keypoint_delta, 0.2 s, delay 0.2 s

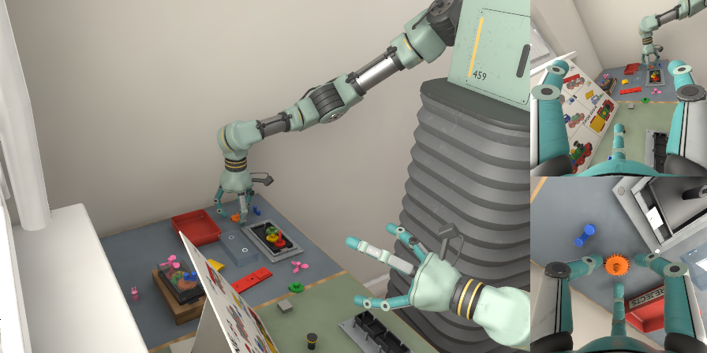R -73 704 1098, 0 100 0, -61 0 -79, 53, tips 0 -34 146, 30 17 147, -30 17 147. L 186 491 629, -75 7 66, 63 -23 74, 142, tips 0 82 147, 71 -41 147, -71 -41 147. Base. Camera 723, 0 47 88, 100 -1 0

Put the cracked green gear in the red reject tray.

R532444469485501514513501487t500500500i500500500m500500500 L500500500 B500500500
